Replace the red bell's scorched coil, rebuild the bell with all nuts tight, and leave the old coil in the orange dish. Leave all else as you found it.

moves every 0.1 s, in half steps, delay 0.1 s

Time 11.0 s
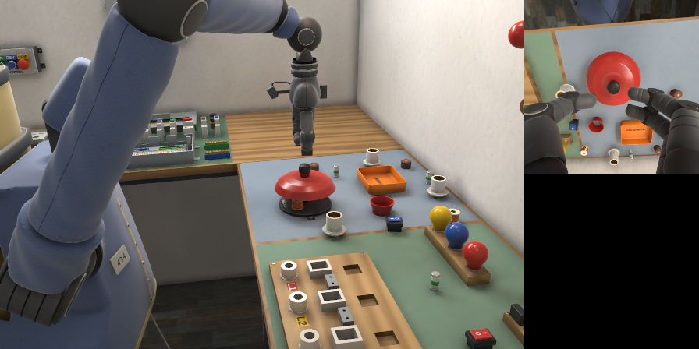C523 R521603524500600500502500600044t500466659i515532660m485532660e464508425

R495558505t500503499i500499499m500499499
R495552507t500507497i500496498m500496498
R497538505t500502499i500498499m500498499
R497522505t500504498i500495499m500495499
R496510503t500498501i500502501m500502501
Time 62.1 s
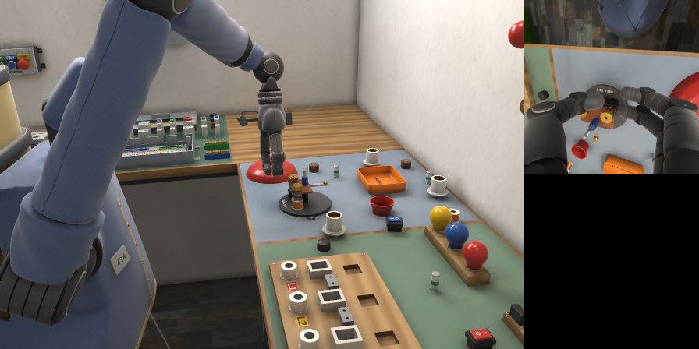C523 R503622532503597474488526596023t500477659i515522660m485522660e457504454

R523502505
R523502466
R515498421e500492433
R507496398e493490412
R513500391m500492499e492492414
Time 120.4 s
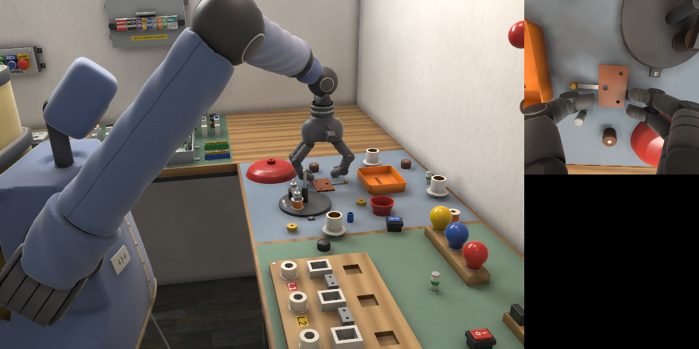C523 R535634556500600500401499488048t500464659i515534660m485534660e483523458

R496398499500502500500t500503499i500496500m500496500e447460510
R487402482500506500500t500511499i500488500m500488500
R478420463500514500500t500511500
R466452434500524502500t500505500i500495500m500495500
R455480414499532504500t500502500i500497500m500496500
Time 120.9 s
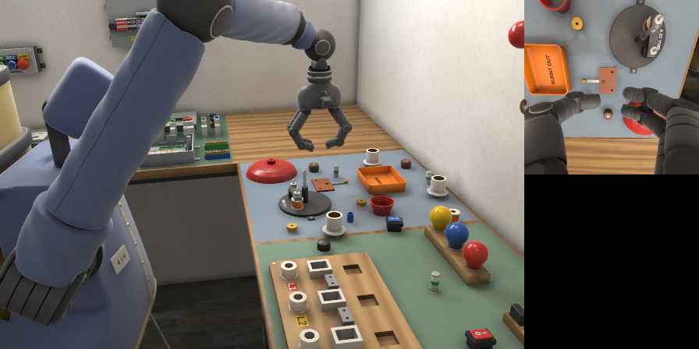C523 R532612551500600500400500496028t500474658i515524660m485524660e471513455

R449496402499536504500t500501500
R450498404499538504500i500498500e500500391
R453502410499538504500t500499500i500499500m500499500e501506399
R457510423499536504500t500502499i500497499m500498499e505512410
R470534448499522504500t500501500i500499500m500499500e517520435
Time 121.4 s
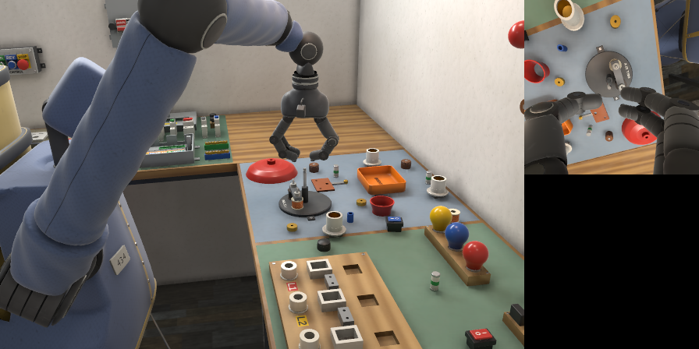C523 R519611526497600501404497529026t500474659i515522660m485522660e471512426

R482552470t500503499i500498499m500498499
R490552489t500501501i500501501m500501501
R495536497
R498518500
R498508500
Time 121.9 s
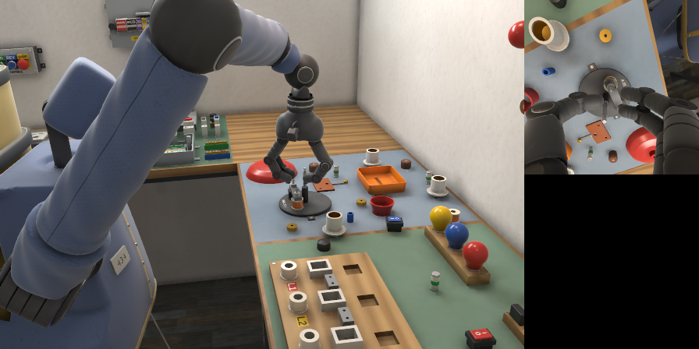C523 R516622520496600501406496535023t500476659i515522660m485522660e476517416

R498502502
hold
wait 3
R498506502
R496514503
R498520502
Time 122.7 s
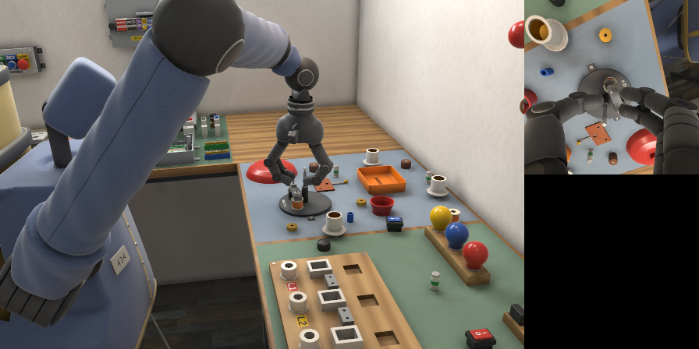C523 R516623520496600501406495535024t500476659i515522660m485522660e477518416

R498522502
R498520500
R498512500
hold
hold
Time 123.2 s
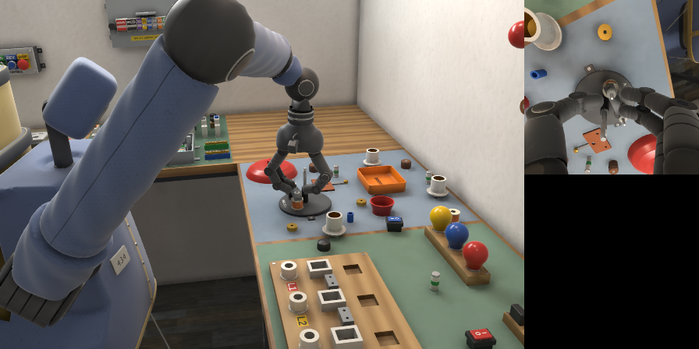C523 R516628520495600501406495535024t500476659i515522660m485522660e480521415

R498498502t500505500i500496500m500496500
Ri500495500m500495500
Rt500505500i500495500m500495500
Rt500504500i500495500m500495500
Ri500495500m500495500
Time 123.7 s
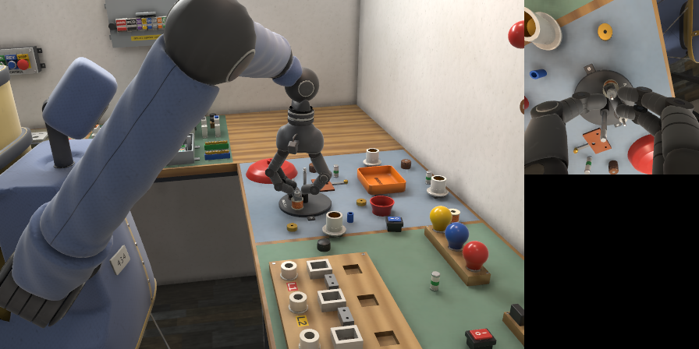C523 R516628520496600501406495535014t500481659i515517660m485517660e480521415

Rt500503500i500495500m500495500
Rt500504500i500495500m500495500
Rt500504500i500495500m500495500
Rt500499500i500499500m500495500
Rt500501498i500498498m500500499
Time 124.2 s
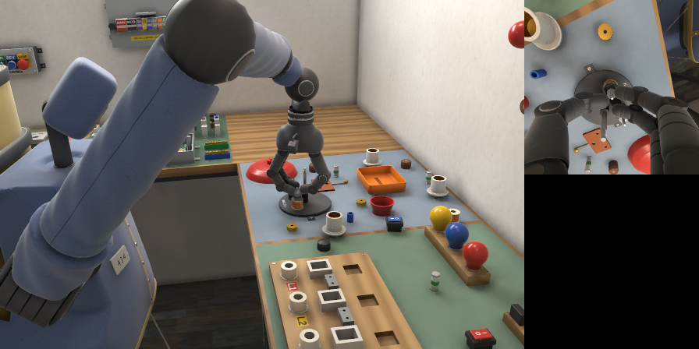C523 R516628520496600501406495535005t500485660i515513661m485510660e480521415

Rt500502498i500497498m500500499
R498502502
R498502502t500503499m500499500
hold
R498502502
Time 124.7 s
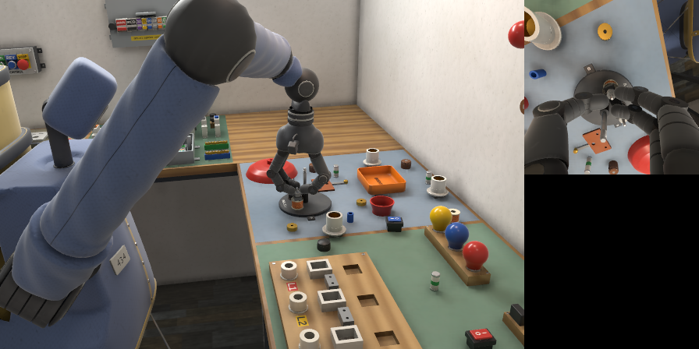C523 R516629520496600501406495535005t500484659i515513661m485509659e480521415

hold
hold
R498498500
hold
R498494502
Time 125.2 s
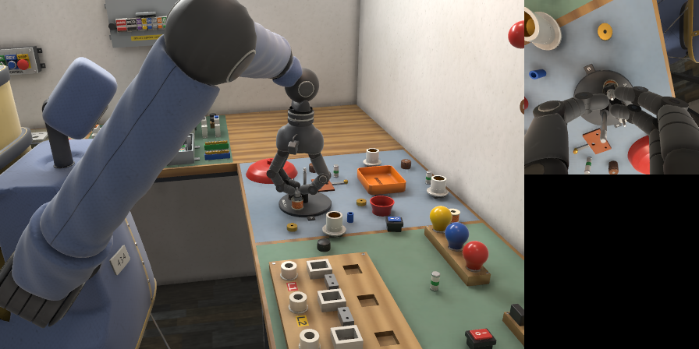C523 R516629520496600501406495535004t500484659i515513661m485509660e480521415

R498488502
R498482502e490492497
R498480502e488490498
R496480503
R498480502500502500500
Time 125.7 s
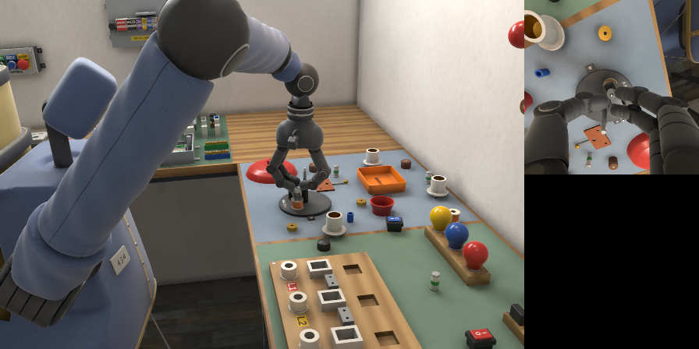C523 R516625520496600501406495535004t500485659i515513661m485509660e478519416

R498480502
R498478500
R495464497
R488450488500494500500
R471460464500470500500
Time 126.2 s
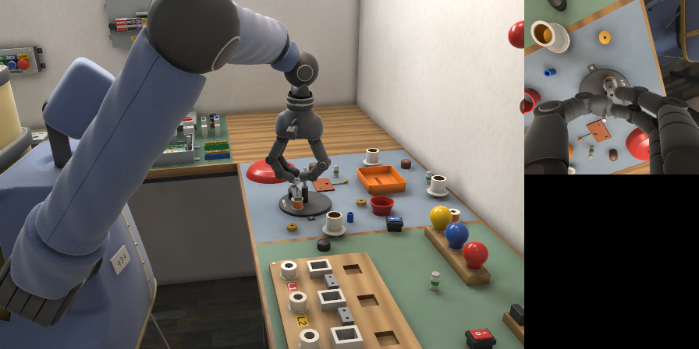C523 R516618519496600502406495535004t500485659i515513661m485509660e475517415

R455484440500446500500e448476449
R451512430500438500500
R457536438500444500500
R472570462498466500500
R488592484498488500500e540532486
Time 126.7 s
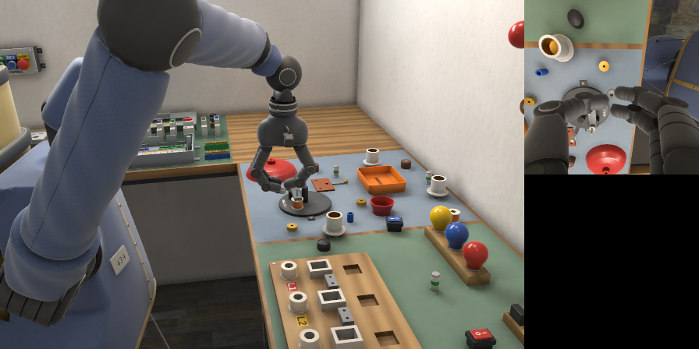C523 R505620504496600500401496491004t500485659i515513661m485509660e465513402

R496586499e544532498
R496562501e536526499
R496538501e524518499
R498522502
R498510502
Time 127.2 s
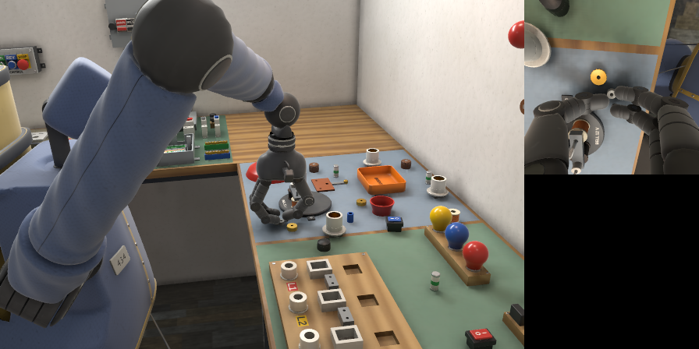C523 R504638503496600499401496489004t500485659i515513661m485509660e473519401

R498504502
hold
hold
R500500500
hold
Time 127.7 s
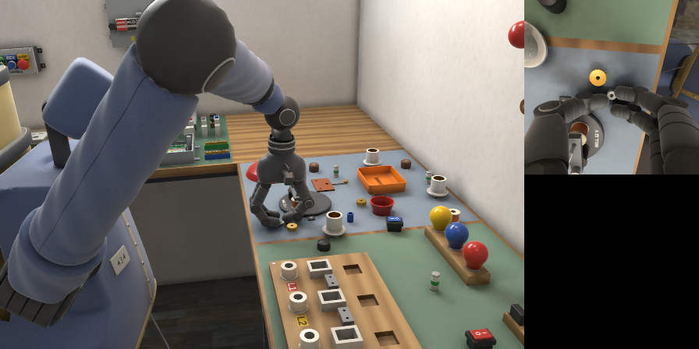C523 R504639503496600499401496489004t500485659i515513661m485509660e474520401

Rt500502499
Rt500501500i500499500
R498498502t500499500i500501500m500501500
Rt500497500i500502500m500503500
R498496502t500496500i500504500m500504500
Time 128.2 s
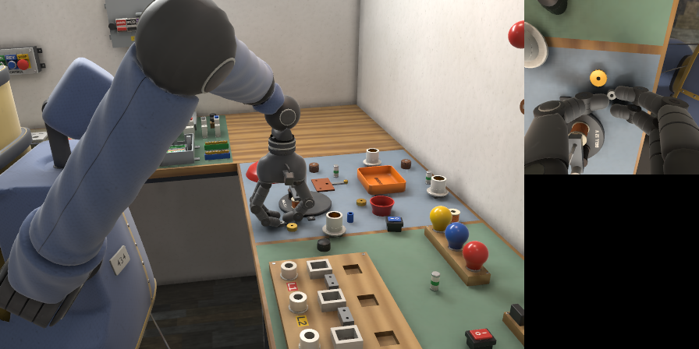C523 R504639503496600499401496489005t500484659i515514661m485509660e474520401

R498490502t500495500i500505500m500505500
R498482502t500494500i500507500m500510501
R498466502i500505499m500509500
R498448502m500507500
R499426506e462472501
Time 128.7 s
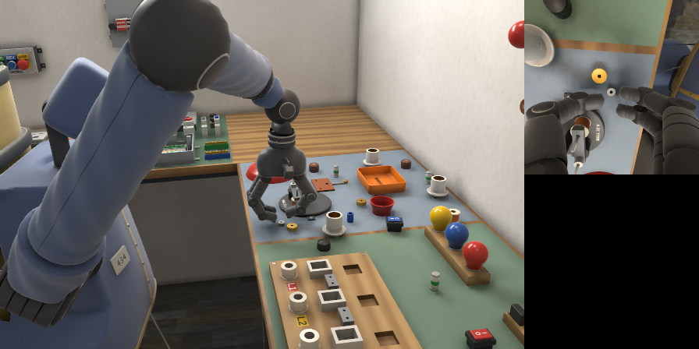C523 R504634503496600499401496489021t500477659i515521661m485519660e472519400

R502414512e455466513
R507418533500494500500e464466533
R514432555500488500500
R519456574498482500500
R523478586498478500500
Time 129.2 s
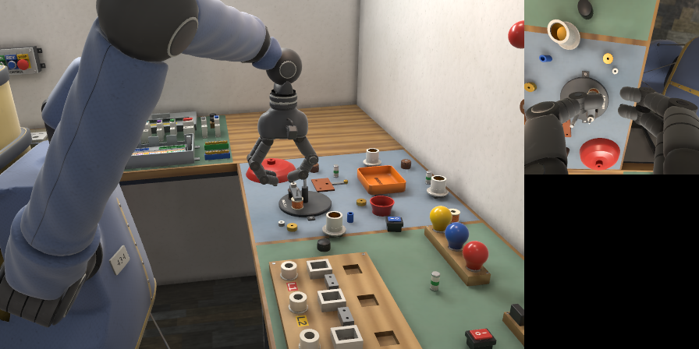C523 R507615511496600499402496483023t500476659i515522660m485521660e463511407

R523496590500476500500
R522506582502476500500e518500580
R515522562502484500500
R510534543
R505536523502498498500
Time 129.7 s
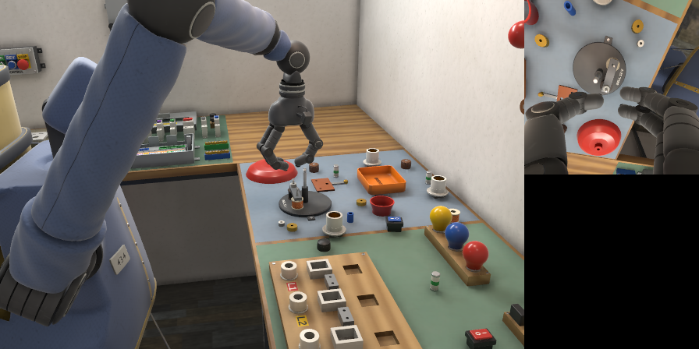C523 R512617531495600498406495465023t500476659i515522660m485521660e467509429

R501528510
R499516504
R498506502500500500500
hold
R498500502
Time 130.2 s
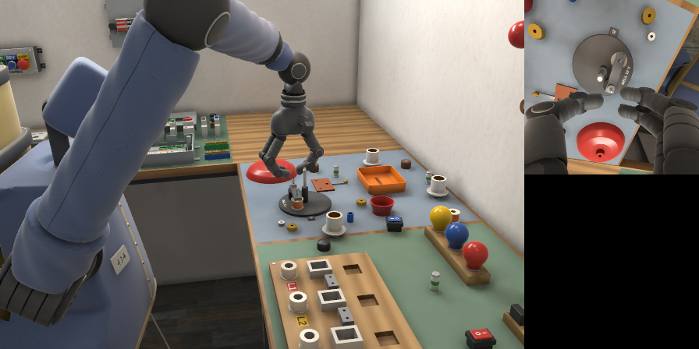C523 R513622533496600498407496465023t500476659i515522660m485521660e471512431

hold
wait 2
R498506500
R498514500
R498522500
R496524501
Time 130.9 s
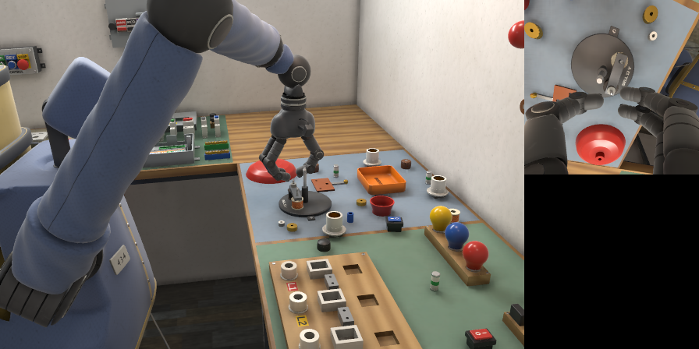C523 R513624533496600498407496465023t500476659i515522660m485521660e473513431

R498520502
R498512502
hold
hold
Rt500506499i500496500m500496500
Rt500507499i500495500m500495500
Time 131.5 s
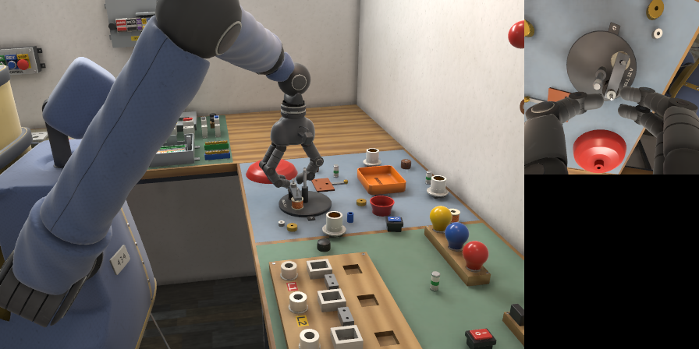C523 R513628533496600498406496465023t500476659i515522660m485521660e475515431

Ri500495500
Rt500504500i500495500m500495500
Ri500495500m500495500
Rt500502500i500495500
Rt500503500i500495500m500495500
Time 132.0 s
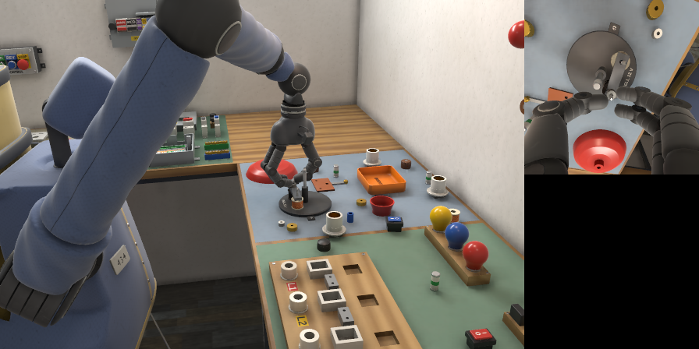C523 R513628533496600498406496465009t500484659i515515660m485515660e475515431

Rt500498500i500495500m500495500
Ri500500499m500495500
Rt500501499i500498499m500501500
Rt500504499m500501500
Rt500504499i500498499
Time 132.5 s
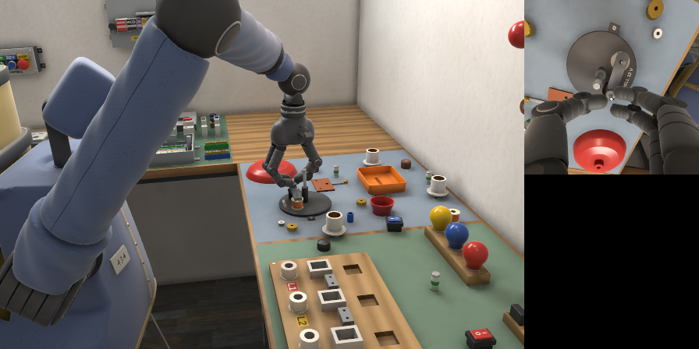C523 R513628533496600498406496465005t500483659i515512660m485509660e475515431

hold
R498502502t500502499
R498504502
hold
hold
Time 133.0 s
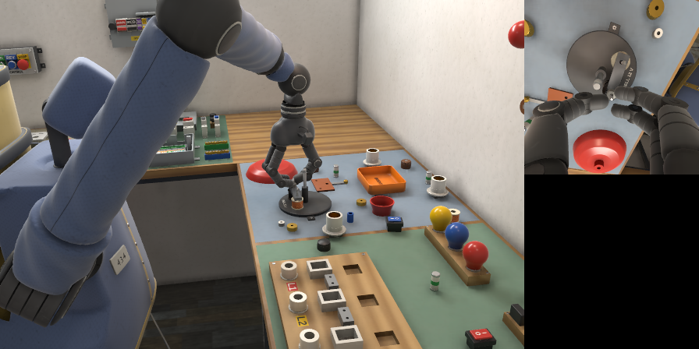C523 R513629533496600498406496465005t500484659i515513661m485510660e476515431

hold
R498498502
R498496502
R498494500
R498488500
R498482502
R498480502e486492504
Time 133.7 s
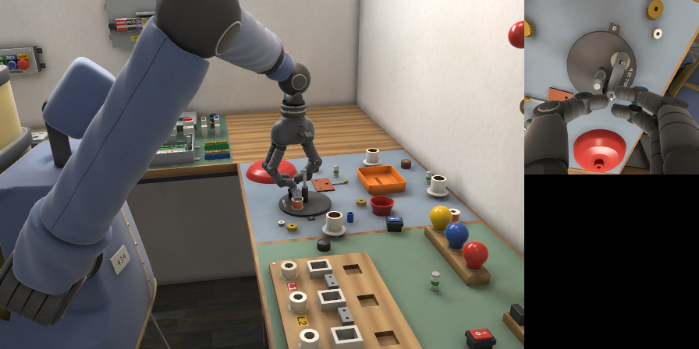C523 R513628533496600498407496465005t500484659i515513661m485510660e475515431

R498480502
R498480502
R498480502
R498478502
R497464507
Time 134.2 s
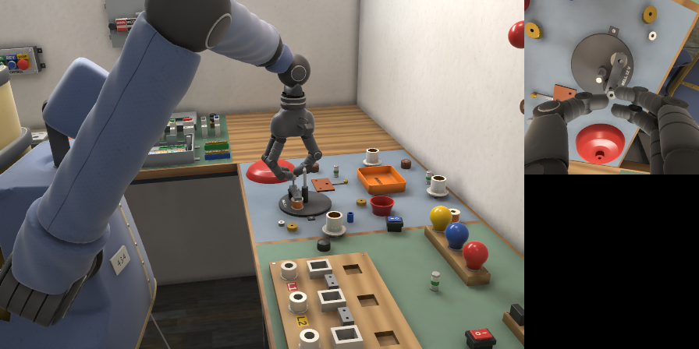C523 R513623533496600499406496465005t500484659i515513661m485510660e472512431

R492452515500502500500
R479462539500516500500
R470486561498528500500
R468516569498532500500
R470542561500528500500e538526539
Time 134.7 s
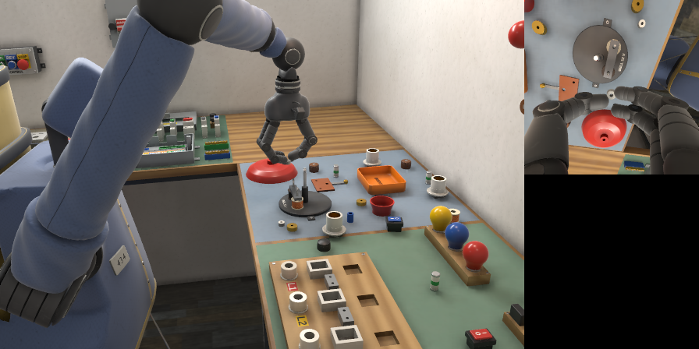C523 R510615540496600499403496475005t500484659i515513661m485510660e469511436

R481572537500518500500
R490590516
R497584505
R498560500
R498536500
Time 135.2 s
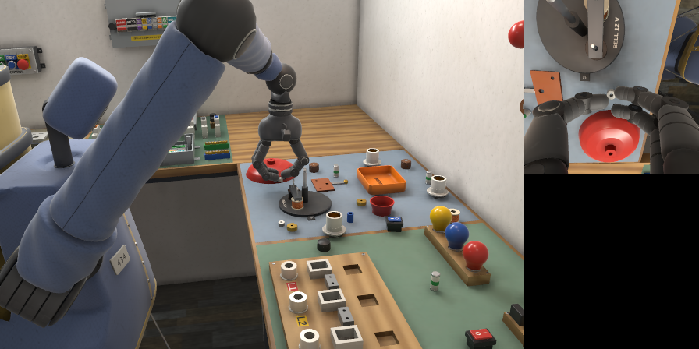C523 R506633549495600499401495489005t500484659i515513661m485510660e481520443

R498522500
R498512500
R498504502
hold
hold
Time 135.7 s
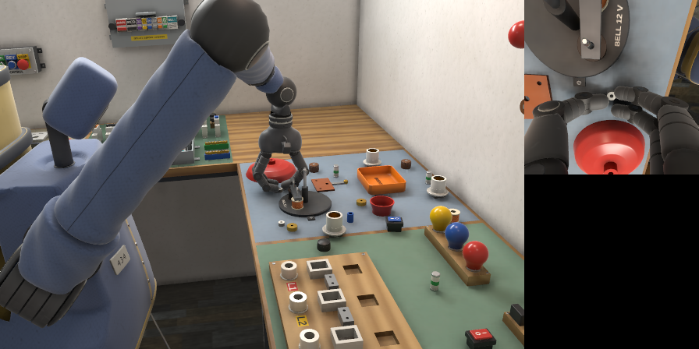C523 R505639549495600499401495489005t500484659i515513661m485510660e485523443

hold
Rt500501500i500498500
Rt500499500i500499500
R498498500t500498500i500502500m500502500
R498496500t500497500i500503500m500503500
R498492502t500496500i500505500m500505500
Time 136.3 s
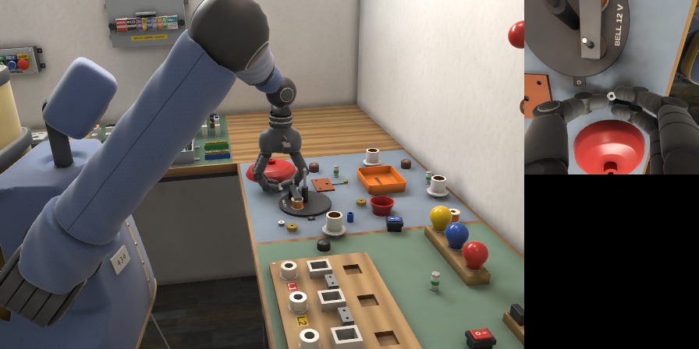C523 R505639549495600499401495489006t500483659i515513661m485510660e485523443

R498484502t500493500i500508500m500510500
R498468502t500495499e482484499
R500452500t500499499i500502499m500505500
R503438492t500501500i500501499m500502500
R509432478500500498500t500501500
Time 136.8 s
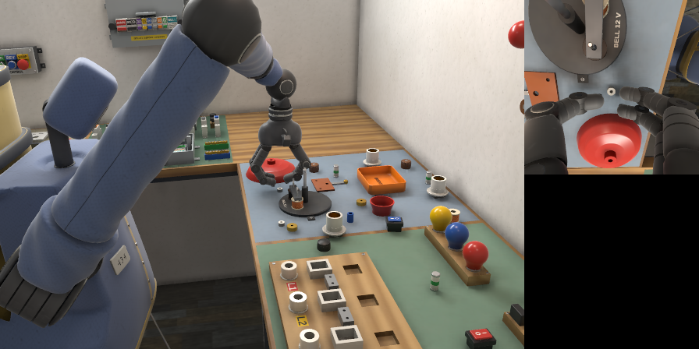C523 R506633549496600499401495488022t500477658i515521661m485520660e481520442

R518446457
R525470438500500498500e478484449
R527490435500500498500
R521496448
R515498463500500498500
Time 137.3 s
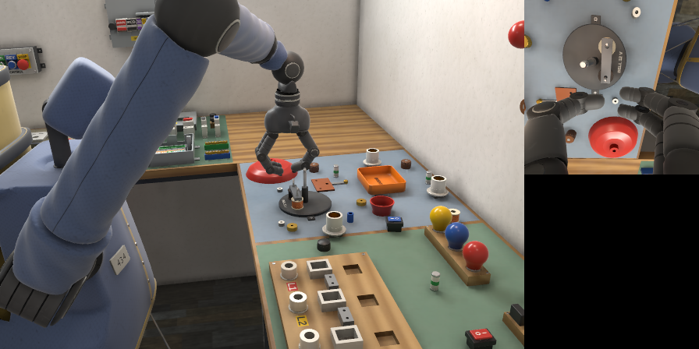C523 R511622536497600500401497488021t500478658i515521660m485521660e475514431

R509498477
R504498487
R501498496498500498500
hold
hold
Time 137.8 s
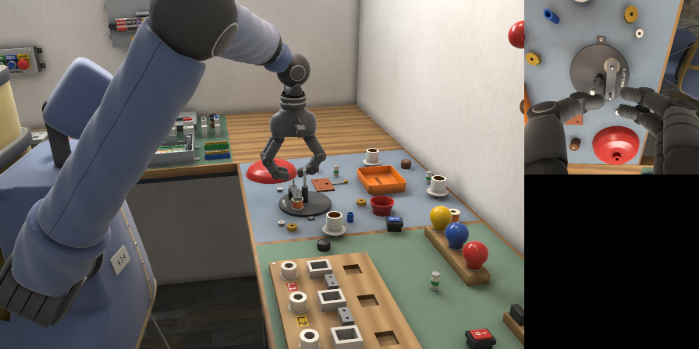C523 R514622530498600500401498488021t500478658i515521660m485521660e474514426

hold
hold
hold
R498504500
R498512500
R498526500
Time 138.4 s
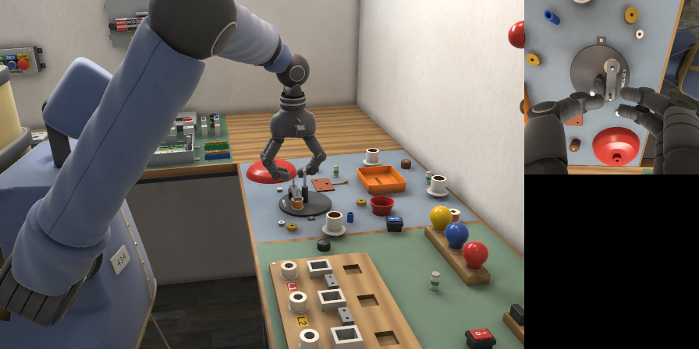C523 R514623530498600499401498488021t500478658i515521660m485521660e474514426

R498538502
R498536502
R498526502e514512498
R498514502e508506497
R498508500e506504497
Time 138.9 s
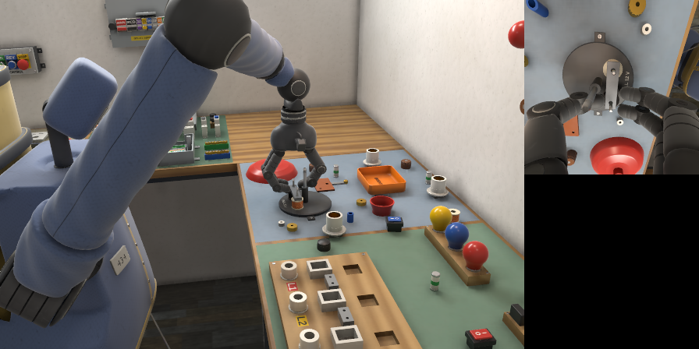C523 R514631530498600499401498488021t500478658i515521660m485521660e478518426

hold
hold
R498500502t500503501i500496500m500496500
Rt500504501i500495500m500495500
Rm500499500
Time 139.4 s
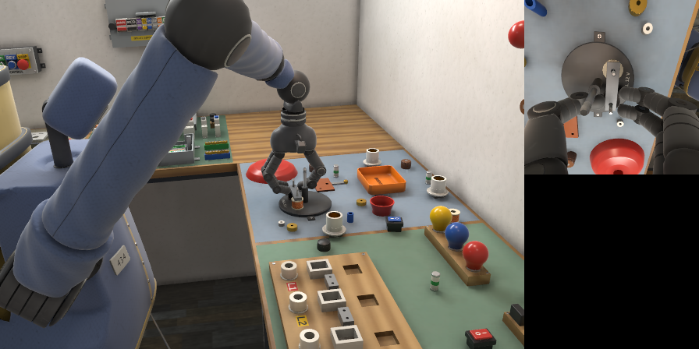C523 R514632530498600499401498488018t500480658i515520660m485520660e479518426

Rt500498500i500495500m500500499
Rt500501499i500498499m500496498
Rt500508495i500493496m500490495
Rt500516491i500488493m500485493
Rt500517490i500487492m500485492
Ri500487493m500484492
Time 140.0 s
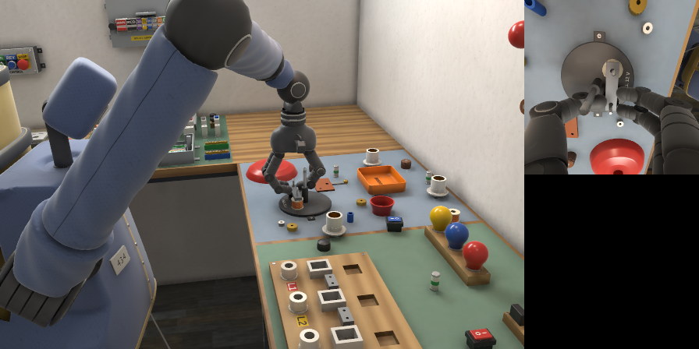C523 R514632530498600499401498488013t500482657i515516659m485519660e479518426

Rt500517490
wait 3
R498496500
R498492500
R498488502
R498482502
R496476501t500518489i500485493m500486493
R498476500
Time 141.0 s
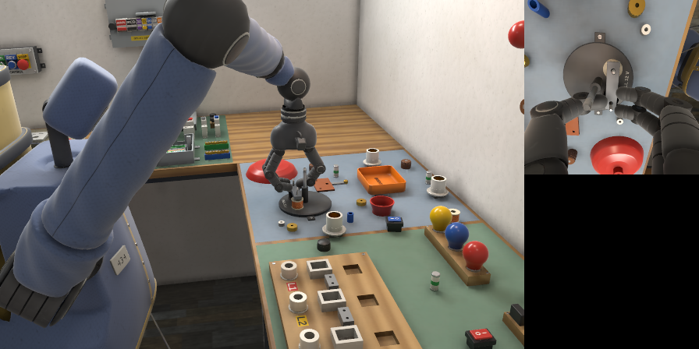C523 R514630530498600499401498488011t500482658i515515659m485515659e478517426

R498476502
R498474502
R496472503
R493464507
R486456514500498500500
